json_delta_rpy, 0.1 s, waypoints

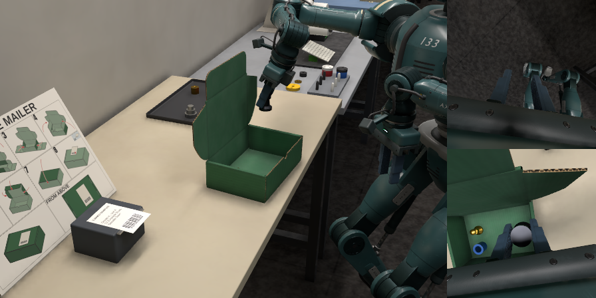R 477 -132 172, 28 -24 -93, -66 -76 -1, 29. L 333 276 143, 1 1 -100, -1 -100 -1, 34. Base. Camera 973 1184 752, -25 -85 -46, -96 28 -1

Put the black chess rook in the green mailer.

{"right": {"position": {"x": 22.8, "y": 24.1, "z": -138.7}, "rotation": {"roll": 0.5, "pitch": -0.5, "yaw": -2.5}, "grip": 0.08}, "left": {"position": {"x": 0.7, "y": -0.9, "z": -0.2}, "rotation": {"roll": -0.1, "pitch": 0.0, "yaw": 0.0}}, "base": {"forward": 0.0, "left": 0.8, "turn_left": 0.0}}
